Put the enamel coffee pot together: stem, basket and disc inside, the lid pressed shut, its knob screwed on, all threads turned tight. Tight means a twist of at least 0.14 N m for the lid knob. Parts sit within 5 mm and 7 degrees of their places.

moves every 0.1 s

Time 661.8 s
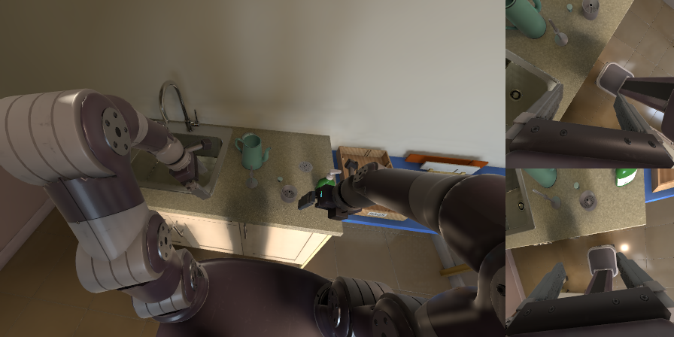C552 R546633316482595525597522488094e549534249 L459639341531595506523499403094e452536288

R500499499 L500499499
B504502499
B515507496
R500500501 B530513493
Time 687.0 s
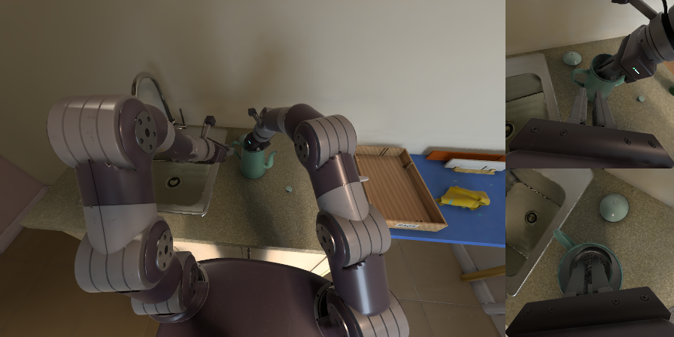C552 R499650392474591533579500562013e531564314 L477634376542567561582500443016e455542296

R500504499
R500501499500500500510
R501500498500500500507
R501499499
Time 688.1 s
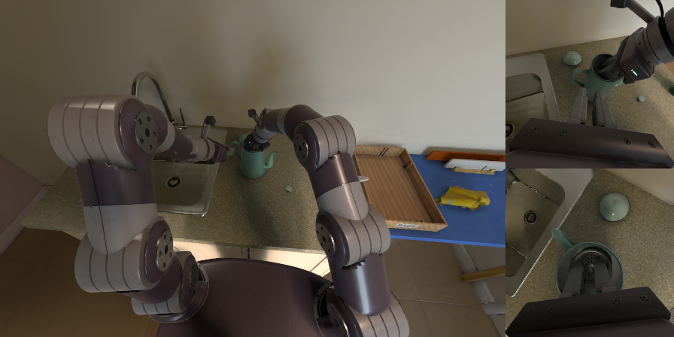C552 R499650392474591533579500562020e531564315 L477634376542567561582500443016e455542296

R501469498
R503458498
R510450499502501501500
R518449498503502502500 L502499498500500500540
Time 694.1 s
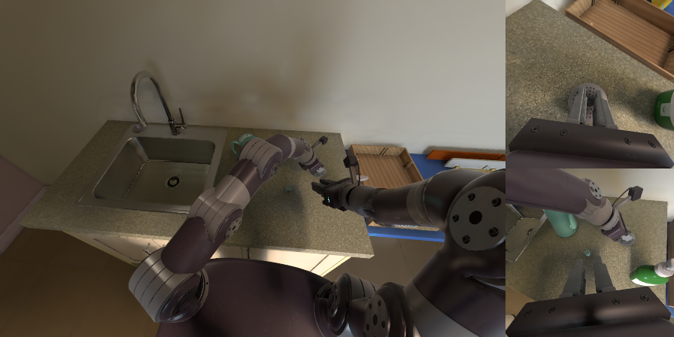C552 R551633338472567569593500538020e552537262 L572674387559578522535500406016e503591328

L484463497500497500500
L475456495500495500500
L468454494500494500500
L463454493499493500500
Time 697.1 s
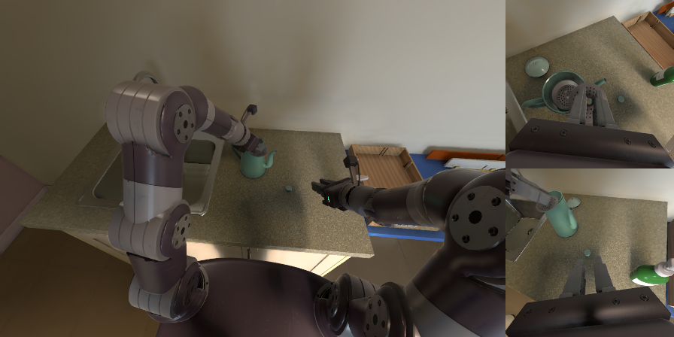C552 R551633338472567569593500538020e553537262 L504634382547578542568499426016e465544306

L485503531501499500500
L489505522
L495507510
L498509502
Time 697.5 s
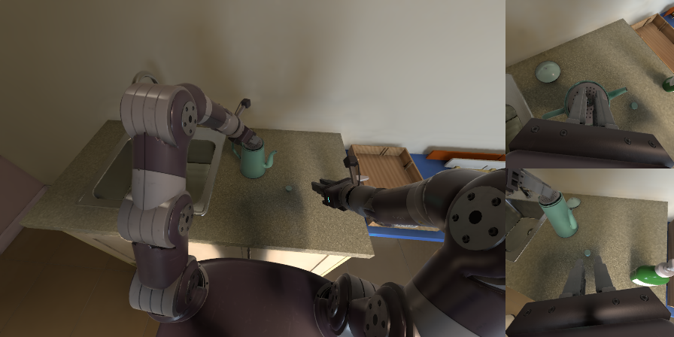C552 R551633338472567569593500538020e553537262 L500636392547578543568499427016e464548313

L499509499
L500507499
L500506499
L500506499
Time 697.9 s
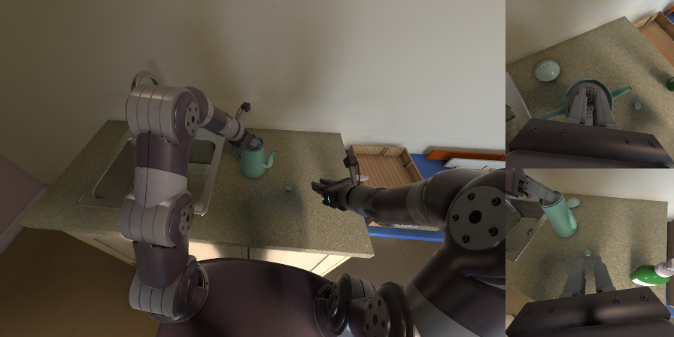C552 R551633338472567569593500538020e553537262 L500640392546578543568500427016e464550315

L500504499
L500503499
hold
hold
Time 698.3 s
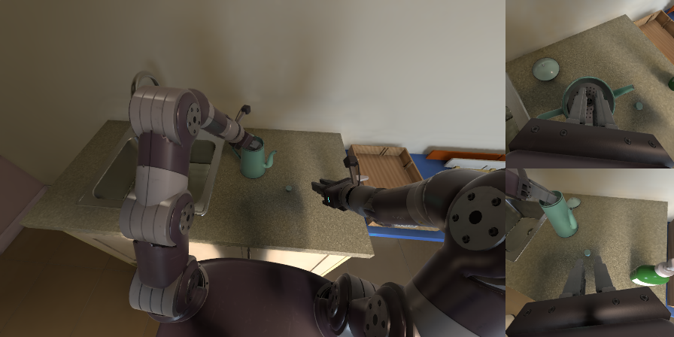C552 R551633338472567569593500538020e553537262 L500642392546578543568500427016e465550316

hold
L499501499
L499503499
L499505499
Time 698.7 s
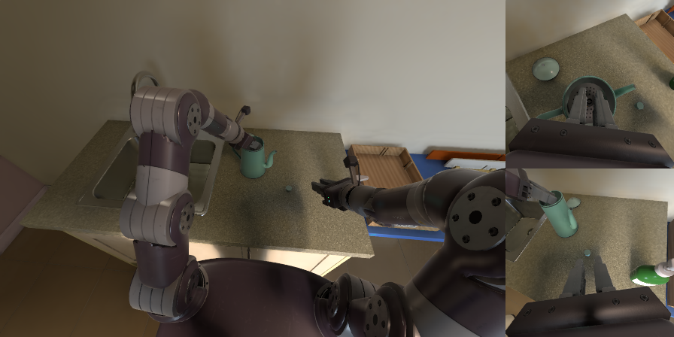C552 R551633338472567569593500538020e553537262 L500643392546578543568500427016e464551316

L500506498
L500506498
L500504499
L500502499
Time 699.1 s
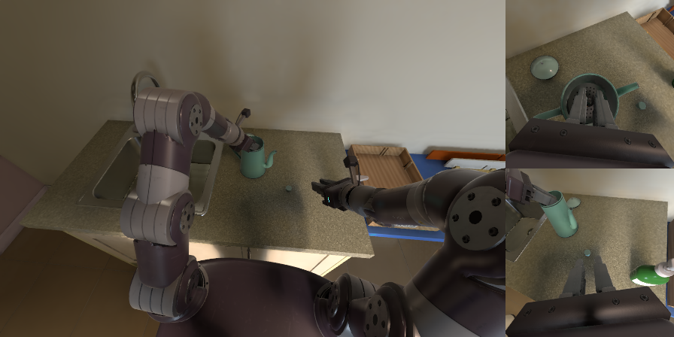C552 R551633338472567569593500538020e553537262 L500645392546578543568500427016e465552317

L500500499500500500510
L499499499500500500508
hold
hold
hold
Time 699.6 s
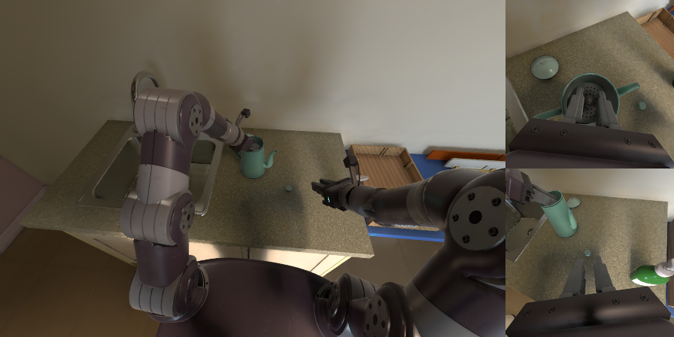C552 R551633338472567569593500538020e553537262 L500645392546578543568500427024e465552318

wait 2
L500493498
L500485499
L499475501
L498470506
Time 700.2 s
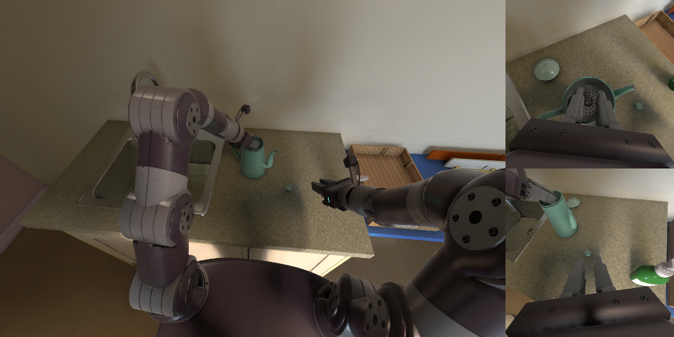C552 R551633338472567569593500538020e553537262 L500640392546578543568500427024e464550315

L494475518502501499500
L489483531503502497500
L486488542503502496500
L484490548504502495540
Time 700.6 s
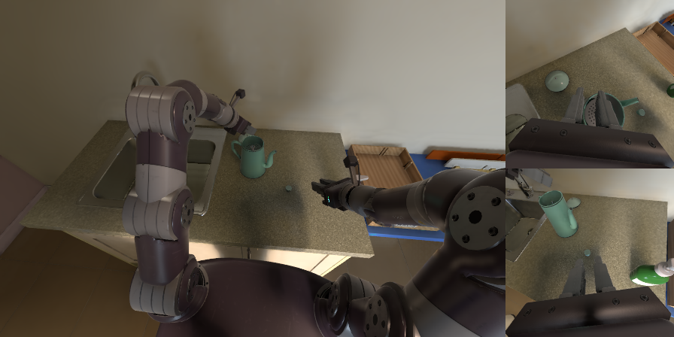C552 R551633338472567569593500538020e553537262 L496632404550575544567500425024e461553320

L483498549505502495540
L484509547506502494540
L487523540506502494512
L490535533506502494500
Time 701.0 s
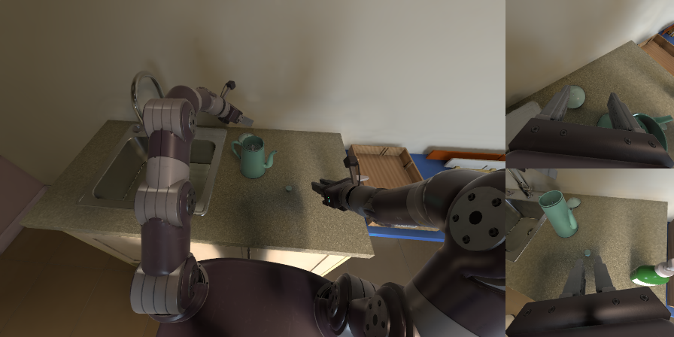C552 R551633338472567569593500538020e553537262 L489636424557568547564499423069e457568333

L492541525506502494500
L494540518505501495500
L496530511504501497500
L498518507503500498500
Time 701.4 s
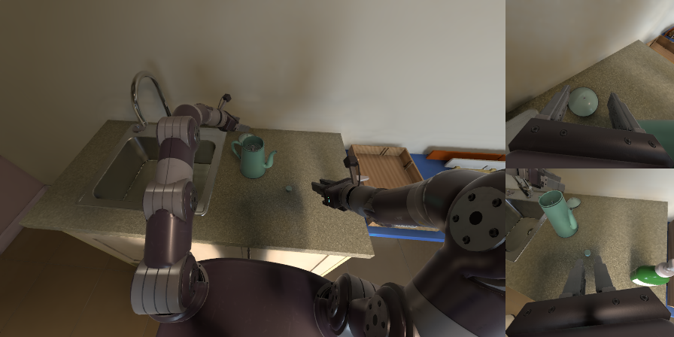C552 R551633337472567569593500538020e553537261 L487652432562562548562500421069e453585341

L499508503
hold
L500499499500500500500
hold
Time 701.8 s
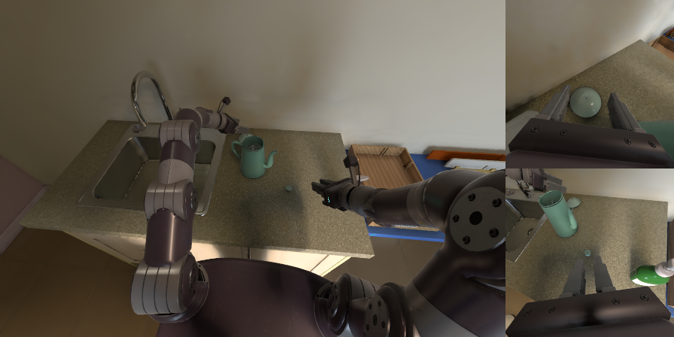C552 R551633338472567569593500538020e553537261 L486654433563560549562500421069e453587342

hold
L503505501500500500460
L506512503500500500460
L510520505501500500477
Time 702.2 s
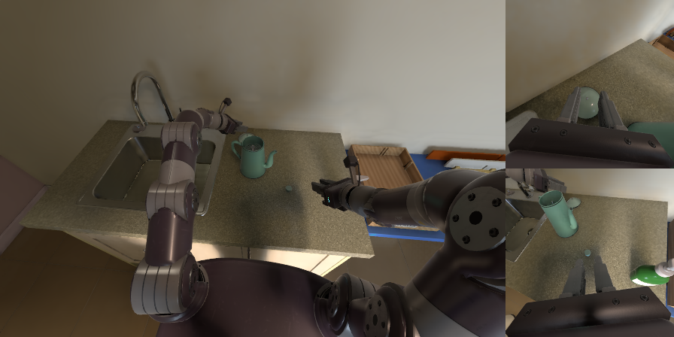C552 R551633338472567569593500538020e553537262 L488657434563561549562500421029e454590343

L512524507
L510523506
L507518504
L505514502
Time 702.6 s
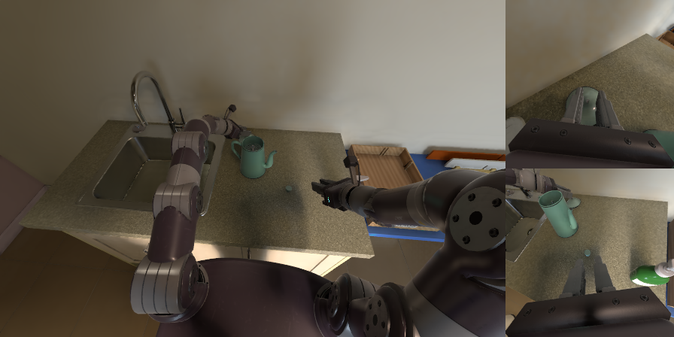C552 R551633337472567569593500538020e553537261 L492666436563560549562500421026e456600345

L503511501
L502506500
hold
L500500499
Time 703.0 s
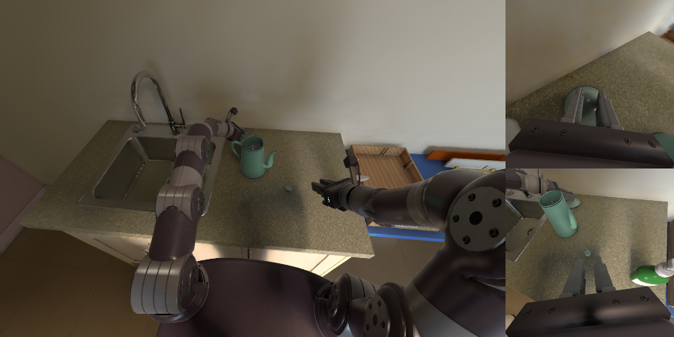C552 R551633338472567569593500538020e553537261 L493669437563560550562501421026e456604346

hold
hold
L500500499500500500474
hold
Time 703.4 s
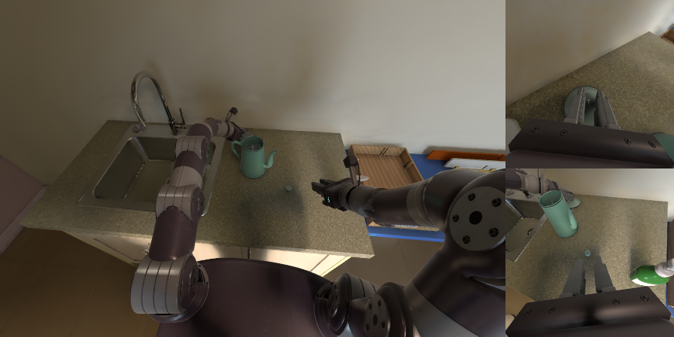C552 R551633338472567569593500538020e553537262 L492669438563560550562501421005e456604346

hold
hold
L500499498
L500494498
L499485498
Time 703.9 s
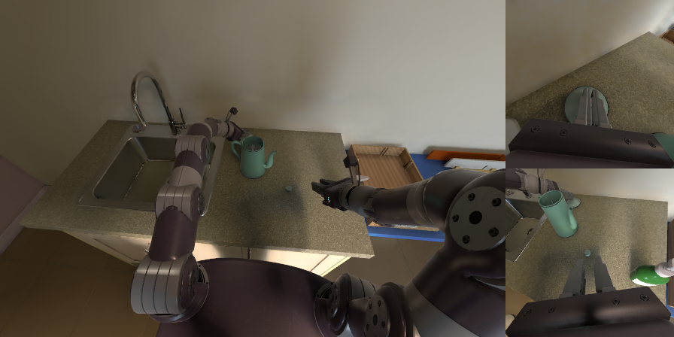C552 R551633338472567569593500538020e553537261 L492669437563560550562500421003e456603346

L495471498500499500500
L490460496
L484453494500498500500
L480451492500497500500
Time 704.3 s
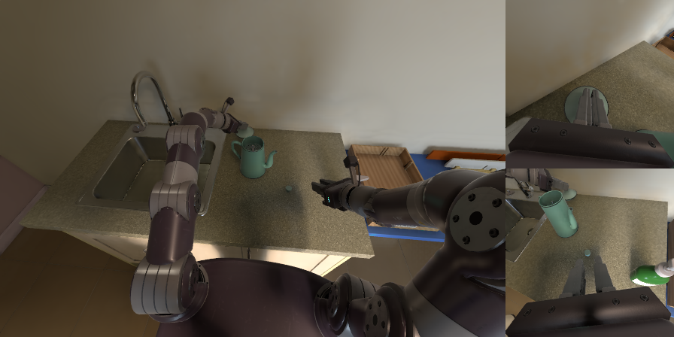C552 R551633337472567569593500538020e553537261 L488654436562560551564501423003e454590343

L478450492499496500500
L478450491499496500500
L478451487500496500500
L481455481500496500500
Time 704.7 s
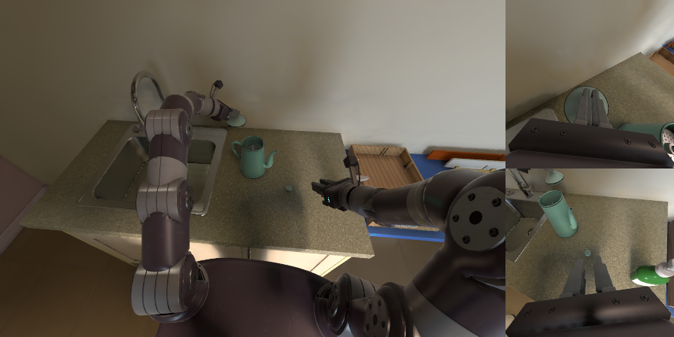C552 R551633338472567569592500538020e553537261 L479634433559560555568500427003e451574336

L488464471500496500500
L496474461500496500500
L504488453499496500500
L509499449499496500500
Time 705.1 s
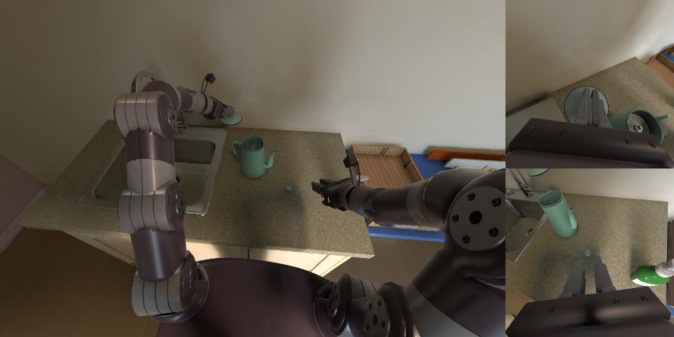C552 R551633338472567569592500538020e553537262 L477623418555559559573500432003e451556323

L512506451499497500500e508472470
Re500501500 L512507456499497501500e508478475
L509506468e506486482
L506505479499499500500e503493489
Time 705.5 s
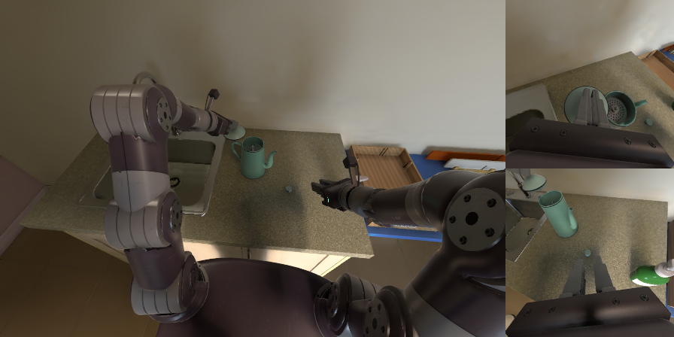C552 R551634338472567568592500538020e553538262 L481626401552560561576500435003e454547312

L503502489e501497495
Le500499498
hold
hold
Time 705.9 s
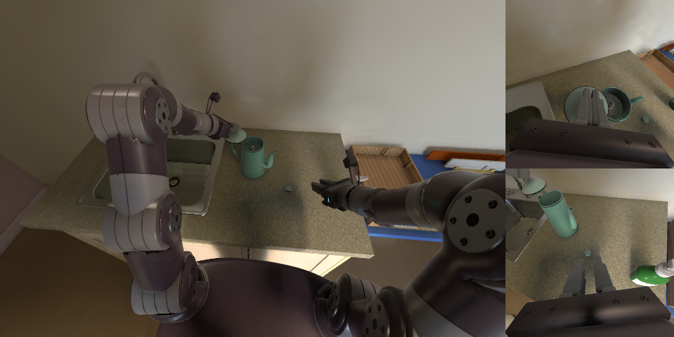C552 R551633338472567569593500538020e553537262 L482627398552560561576500435003e454546310

hold
L505499497
L513499494
L525499489501500500500
L534498485
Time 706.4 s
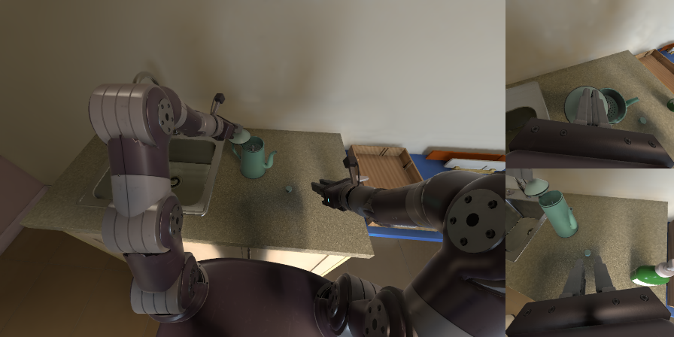C552 R551634338472567569593500538020e553537262 L488627396552560561576500435003e457546309

L534499485
L528500488
L517504492
L507509496
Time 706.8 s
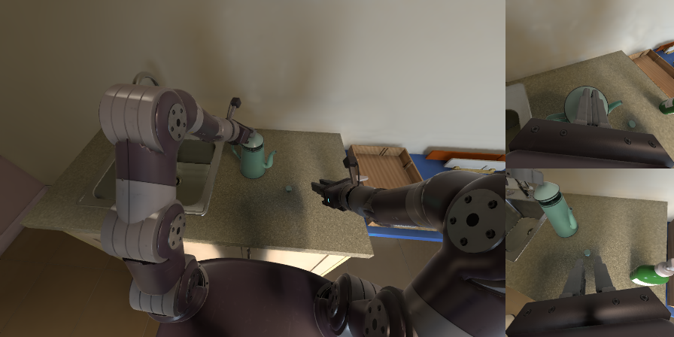C552 R551634338472567569593500538020e552537262 L499628392551560561576501435003e462545307

L501510499
L499509499
L499508499e501503507
L499509499e501503508
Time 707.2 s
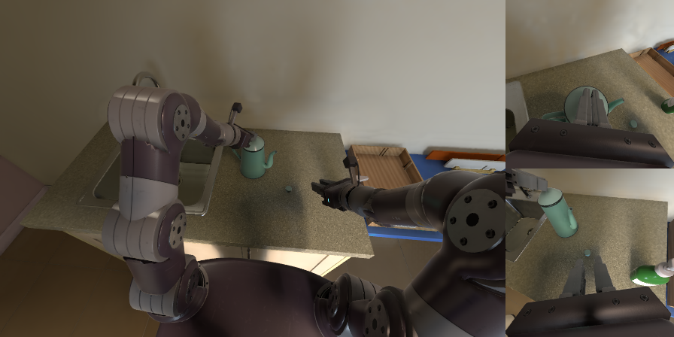C552 R551634338472567569593500538020e553538262 L500632392552560561576500435003e463547309

L499513499e501505509
L499516499e501507508
L499517500e502507507
Le502506506
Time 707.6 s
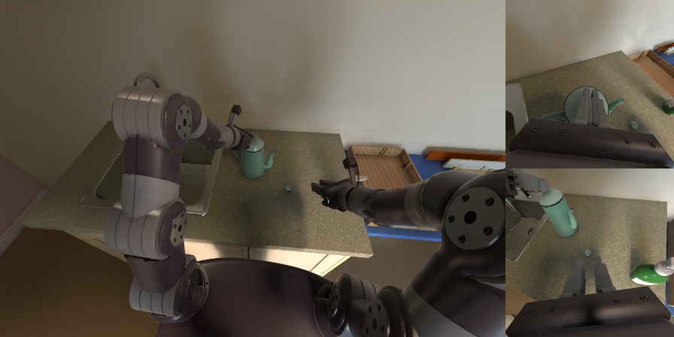C551 R551634338472567569593500538020e553538264 L500632393553557563576501435003e462548312

hold
hold
L499512499
L500508499
L500503499
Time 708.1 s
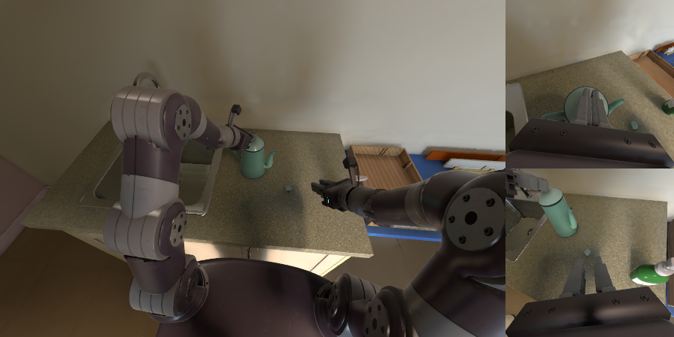C552 R551634338472567569593500538020e553538263 L499632392553558563576501435003e462547310

L500499499
L500498499
hold
hold
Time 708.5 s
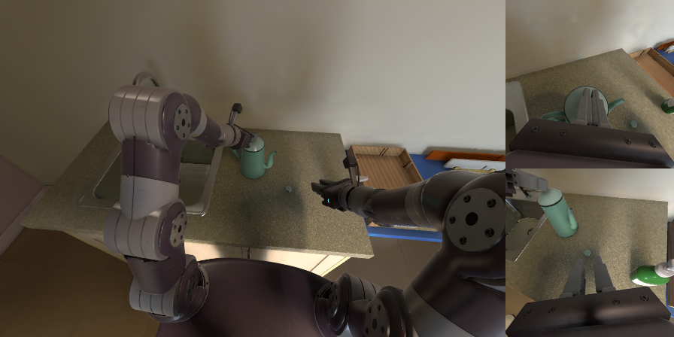C552 R551634338472567568592500538020e553538262 L500632392552560561576500435003e463546309

L499498498500500500517
hold
hold
hold
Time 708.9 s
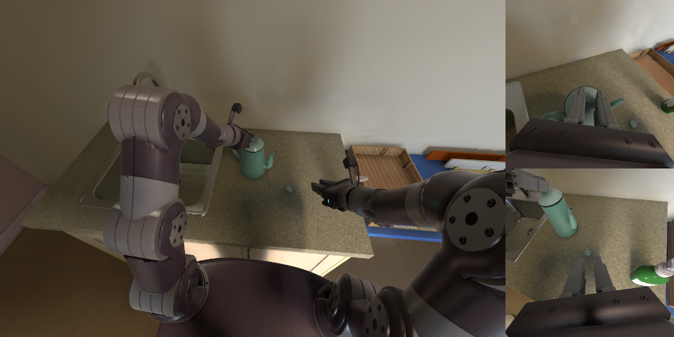C552 R551634338472567569593500538020e553538262 L499632392552560561576500435020e462546309

L500499499
L500494499
L500488499
L501482500
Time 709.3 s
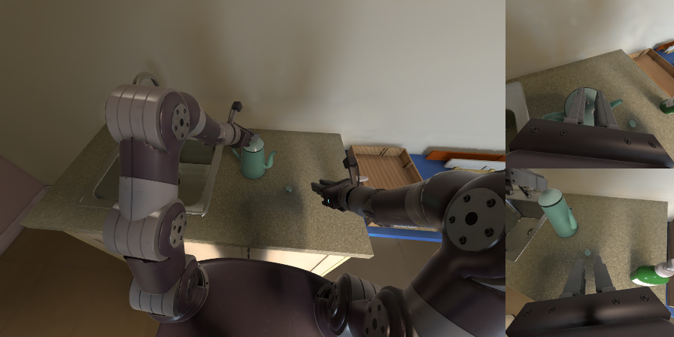C552 R551634338472567569593500538020e553538262 L500630392552560561576500435020e462545307

L502480501
L499485496
L492493490
L484498482
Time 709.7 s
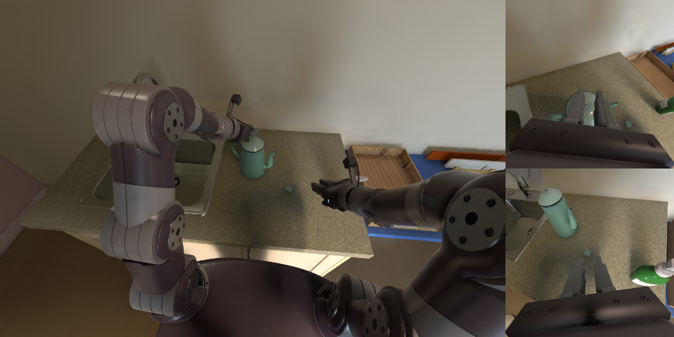C552 R551634338472567569593500538020e553538262 L499624390552560561576500435020e461543304

L480499476
L483500478
L488500485
L494500493
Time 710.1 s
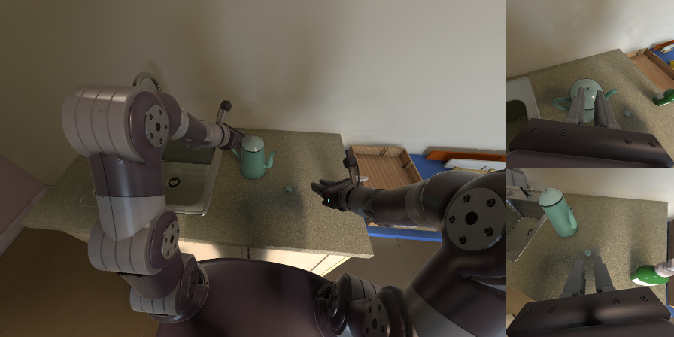C552 R551634338472567569592500538020e553538262 L492624383552559561576500435020e459540298

hold
hold
hold
hold
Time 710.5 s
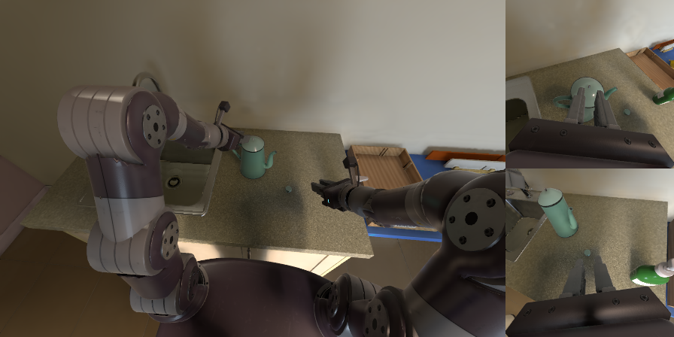C552 R551634338472567569593500538020e553538262 L491624382552560561576500435020e458540298

R500497499 L500497498
R500492499e500493499 L500492499e500492501
R500486499e500487500 L500486499e500485502
R500481499e500481501 L500481499e500480502
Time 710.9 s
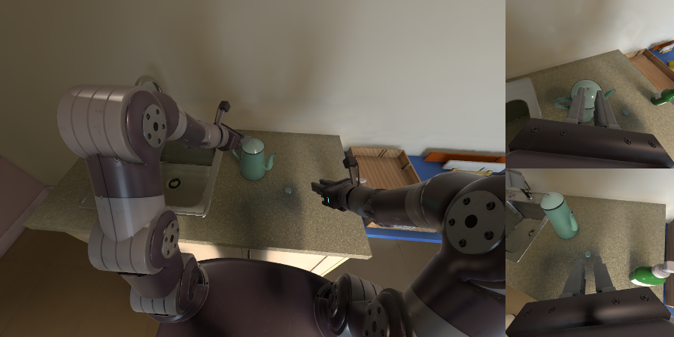C552 R551634338472567569593500538020e553539262 L492624382552560561576500435020e458541298

R500477499e500477501 L500477499e500477501
R500472499e499474499 L500472499e500475499
R500469499e498473496 L500469499e500474496
R500471499e498475496 L499471499e500475497
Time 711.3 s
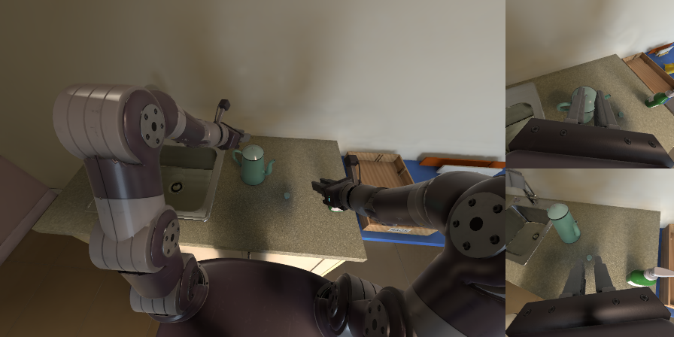C552 R551632338472567569593500538020e552538261 L492622382552560561576500435020e458540297

R500475499e500477499 L499474499e500476500
R499476499e500477500 L500476499e500477500
R499476499e500476500 L500476499e500477500
R500477499e500477501 L500476499e500477500
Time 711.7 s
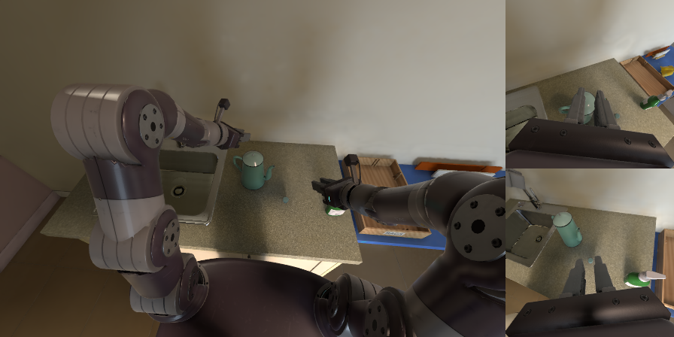C552 R551632338472567569593500538020e552538260 L492622382552560561576500435020e458540296

R500477499e500477501 L500476499e500477501
R500477499e500477501 L500477499e500477501
R500477499e500477501 L500478499e500478501
R500477499e500478501 L500478499e500478501
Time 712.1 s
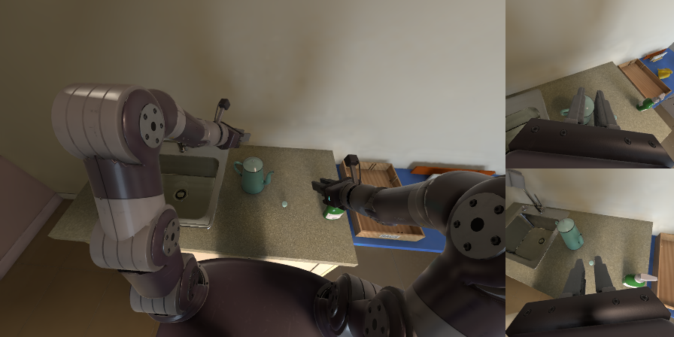C552 R551632338472567569593500538020e552538261 L492622382552560561576500435020e458540297

R500477499e500478500 L500477499e500477500
R500476499e500477500 L499476499e500477500
R500476499e500477500 L499476499e500477500
R500477499e500478500 L500477499e500478500
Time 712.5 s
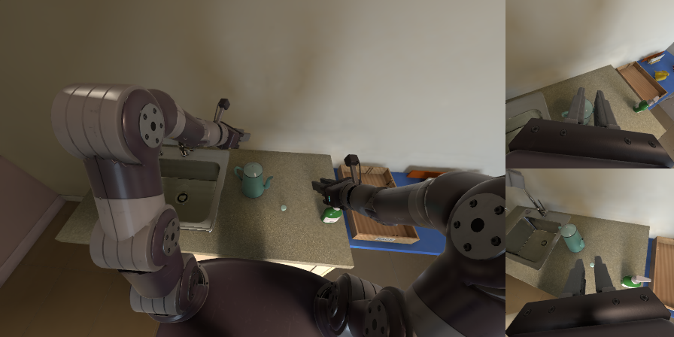C552 R551632338472567569593500538020e552538260 L491622382552560561576500435020e458540297

R500478499e500478500 L500478499e500478500
R500479499e501479502 L500479499e500479501
R499483499e502480504 L500483499e500480503
R499488499e502485505 L500488499e500484504
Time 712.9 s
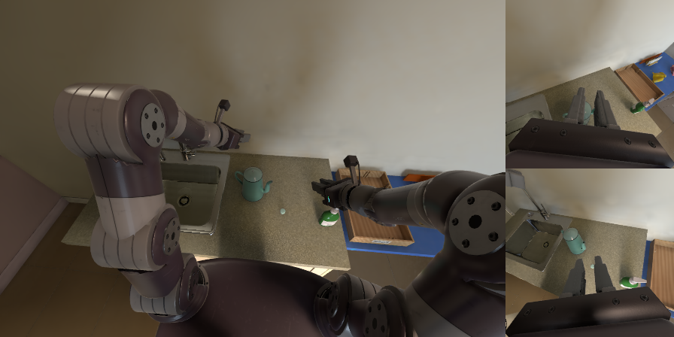C552 R551633338472567569593500538020e553538261 L492623382552560561576500435020e458540297

R500493499e501492503 L500493499e500491502
hold
hold
hold
hold
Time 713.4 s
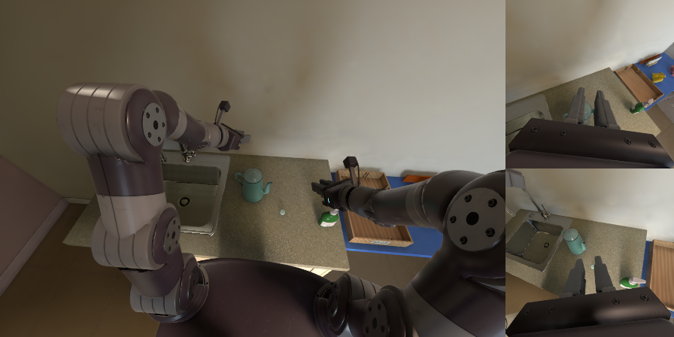C552 R551634338472567569592500538020e553537262 L492624382552560561576500435020e458539298

L500499498500500500540
L504503497499500501500
L509510495498501502500
L518520492495502504500
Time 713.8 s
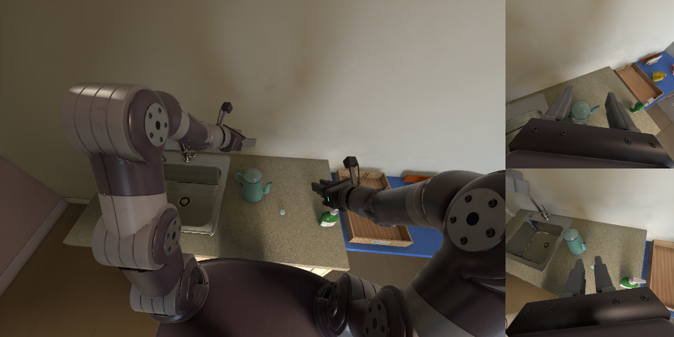C552 R551634338472567569593500538020e553537262 L493626381551561560576500435060e459540299

L526528488492503505500
L532535485490504507500
L536539483490504508500
L537541482490504509500
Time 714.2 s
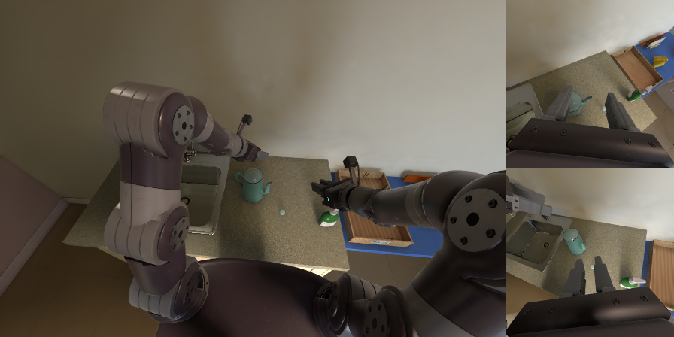C552 R551634338472567569593500538020e553537262 L506640376547573549573499431060e467544305

L537541481490504509500
L535542482490504509500
L532544483490504510500
L527547485490504510500
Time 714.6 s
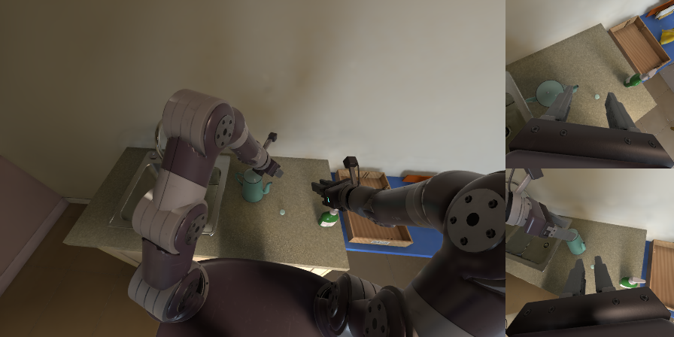C552 R551634338472567569593500538020e553537262 L521658369538586534569498427060e480552313

L523550487490505510500
L517552489491504510500
L513553491491504510500
L510554492491504511500
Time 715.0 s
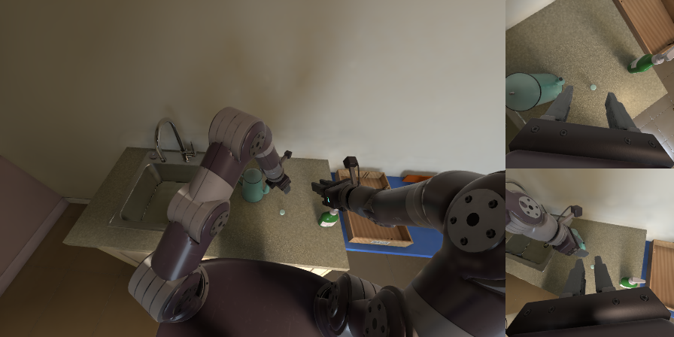C552 R551634338472567569593500538020e552537262 L529681365527594520564498423060e493567322

L508554492492504511500
L508554493493503511500
L508554493493503511500
L506550494493503511500
